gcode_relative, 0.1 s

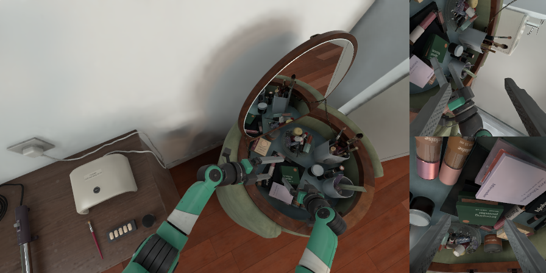R 358 -384 85, 57 -6 -82, 10 100 0, 80. L 381 -235 250, 17 -91 -39, 48 -27 83, 80. Base. Head 0 69. Camera 256 0 874, 36 0 -93, 0 -100 0

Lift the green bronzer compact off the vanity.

T1 G91 G1 X5.5 Y-0.1 Z-7.4 A0.0 B0.3 C0.0 S80.0
